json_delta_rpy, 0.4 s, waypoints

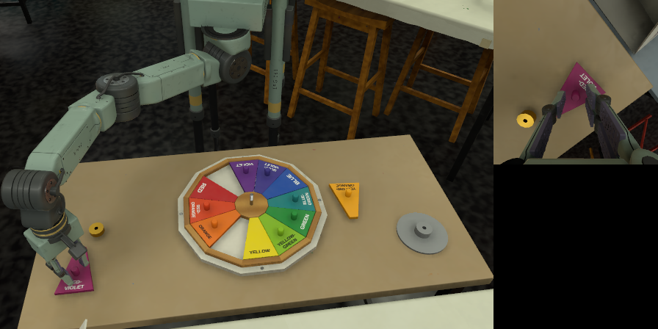R 873 -218 38, 0 0 -100, 87 -49 0, 34. Base. Camera 1287 205 830, -69 -9 -72, -14 99 0

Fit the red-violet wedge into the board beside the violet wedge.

{"arm": {"position": {"x": -0.1, "y": -0.4, "z": -7.8}, "rotation": {"roll": 0.5, "pitch": 0.1, "yaw": -0.6}, "grip": 0.23}, "base": {"forward": -0.5, "left": 0.1, "turn_left": 0.0}}
